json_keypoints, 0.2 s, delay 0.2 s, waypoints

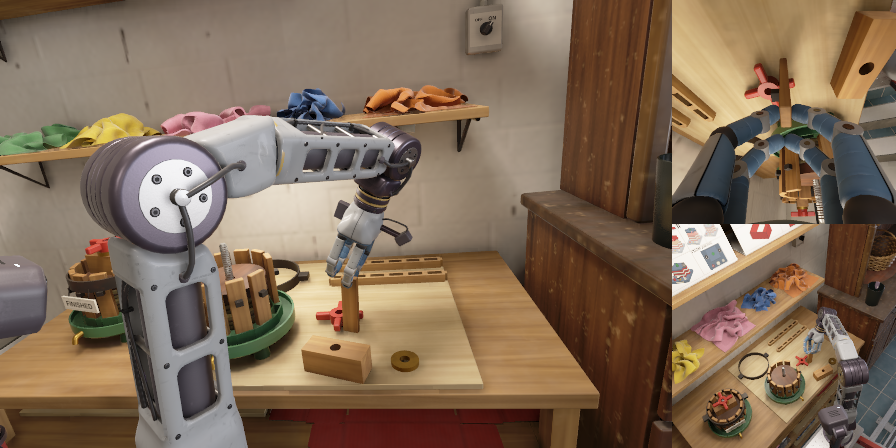R 623 -142 138, 11 41 -90, -96 27 0, 8, tips 18 -10 147, 18 14 146, -18 7 146, -18 -7 146. Base. Camera -54 -240 458, 94 14 -31, 11 -99 -11
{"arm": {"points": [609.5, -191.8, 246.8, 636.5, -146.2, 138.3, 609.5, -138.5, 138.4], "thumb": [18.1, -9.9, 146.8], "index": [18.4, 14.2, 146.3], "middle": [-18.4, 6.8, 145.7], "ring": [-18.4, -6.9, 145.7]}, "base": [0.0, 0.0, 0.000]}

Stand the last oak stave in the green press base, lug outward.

{"arm": {"points": [612.6, -177.9, 257.4, 634.9, -136.3, 146.7, 615.7, -130.8, 146.7], "thumb": [18.2, -5.9, 145.0], "index": [18.4, 9.1, 144.8], "middle": [-18.4, 4.6, 144.8], "ring": [-18.4, -4.7, 144.8]}, "base": [0.0, 0.1, 0.000]}
